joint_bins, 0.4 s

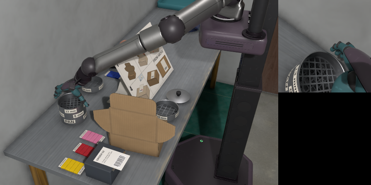R joints -59 100 -60 44 46 31 44, 646 385 90, 0 -1 -100, 99 -13 0, 96, tips 15 -34 109, 21 127 109, 4 127 111, -12 128 107, -30 120 89. Torso joints 901. Base. Camera 35 1350 956, 24 -77 -59, -96 -29 -1

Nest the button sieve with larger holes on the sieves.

93 93 134 198 150 117 90 255 128 128 128 128 128 128 128 128 128 128 128 128 128 128 128 129 128 128 128
